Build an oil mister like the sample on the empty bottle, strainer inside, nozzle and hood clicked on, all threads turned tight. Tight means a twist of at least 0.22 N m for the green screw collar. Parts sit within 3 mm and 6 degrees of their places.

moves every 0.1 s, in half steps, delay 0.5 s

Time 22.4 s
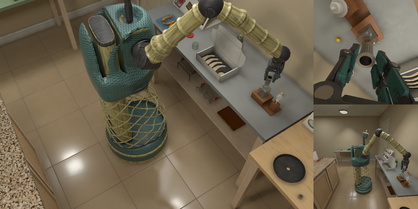C554 R659840546507598521406500533035e556716545

R497496501
hold
hold
hold
R500508500
R501518498
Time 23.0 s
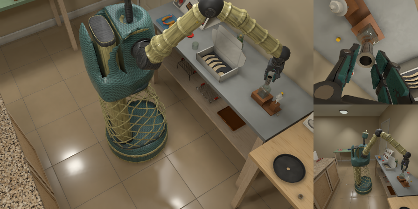C554 R659840546507598521406500534035e556716545

R501524498
R500528500
R499536502
R499544502
R500544500
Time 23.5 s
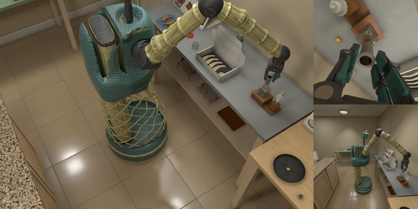C554 R659841546507598521406500533035e556717545

R498538499501500498500e516514498
R497528501e513510501
R497518501e509508499
R499512502e507506499
R499508502e504504500
